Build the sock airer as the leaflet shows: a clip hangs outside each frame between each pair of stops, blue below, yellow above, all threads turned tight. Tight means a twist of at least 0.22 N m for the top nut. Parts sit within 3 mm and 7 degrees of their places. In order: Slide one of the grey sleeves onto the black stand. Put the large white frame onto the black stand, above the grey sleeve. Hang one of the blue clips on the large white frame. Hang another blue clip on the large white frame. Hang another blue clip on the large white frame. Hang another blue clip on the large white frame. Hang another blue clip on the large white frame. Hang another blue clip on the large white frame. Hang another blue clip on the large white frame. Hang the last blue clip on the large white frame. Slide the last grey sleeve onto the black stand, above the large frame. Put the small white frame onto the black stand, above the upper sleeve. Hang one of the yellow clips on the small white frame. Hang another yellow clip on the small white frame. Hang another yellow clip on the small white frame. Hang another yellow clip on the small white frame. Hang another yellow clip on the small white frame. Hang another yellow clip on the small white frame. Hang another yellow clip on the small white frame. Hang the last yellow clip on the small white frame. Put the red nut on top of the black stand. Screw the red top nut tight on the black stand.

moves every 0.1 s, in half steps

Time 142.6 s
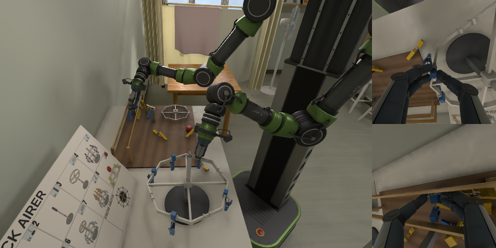C535 R430643489470587461501541591026t500478645i512521647m488521647e529599498 L517630386484598508472503404006t500511645i512488646m488488646e611606398

Rt500504501i500495500m500494500 Lt500498499i500502499m500502499
Rt500505500i500495500 Lt500501500i500499500m500499500
Rt500506500i500495500m500494500 Lt500502500i500498500m500498500
Rt500506500i500495500m500494500 Lt500503500i500497500m500496500
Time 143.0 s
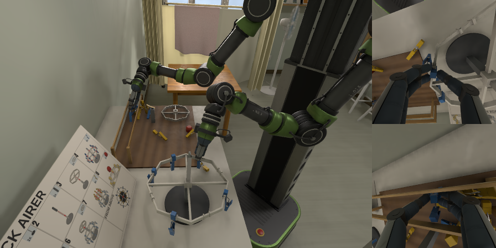C535 R430643489470587461501541591013t500484646i512515647m488514647e529599498 L517630386484598508472503404010t500514645i512486646m488487647e611606398

Rt500505500i500495500m500494500 Lt500504500i500496500m500496500
Rt500506500i500495500m500494500 Lt500509500i500492500m500492500
Rt500501499i500497499m500499499
Rt500505498m500496498
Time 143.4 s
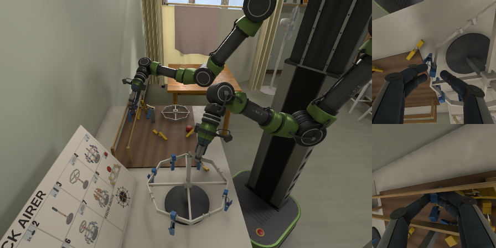C535 R430643489470587461501541591008t500486646i512512647m488512647e529599498 L517630386484598508472503404025t500522645i512479646m488480646e611606398

Rt500508496i500495498m500494497
Rt500510496i500494498m500492497
R504496500498498496500i500493497 L504488500
R507494501500494491500 L506476495
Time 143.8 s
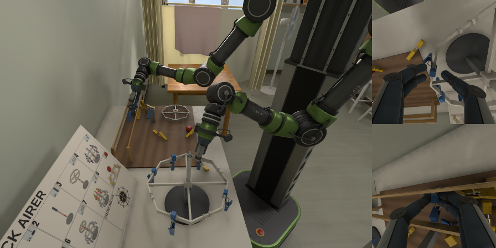C535 R430643489471587461501542591006t500488645i512512647m488511647e528599498 L517629386484598508472503404028t500523645i512478646m488478647e611606398

R509488505501490487500m500492497 L510460482503500501500
R511484506502488484500 L514450463504500500500
R511480506 L517446431509498500500
R511478506 L520448399512496501500
